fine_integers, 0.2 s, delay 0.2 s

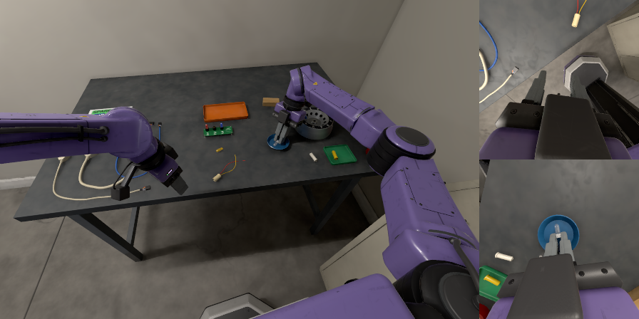R 605 -313 23, -16 27 -95, 86 52 0, 9. L 454 57 113, 10 -16 -98, -80 -60 1, 50. Camera 124 -22 567, 61 -18 -77, -28 -96 0
60498,-31346,2316,-14074,-24872,-2229,870,45390,5652,11345,27184,-13481,2475,4996

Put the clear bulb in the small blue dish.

60492,-31400,2219,-14078,-24893,-2229,603,45374,5669,11352,27182,-13481,2480,4996
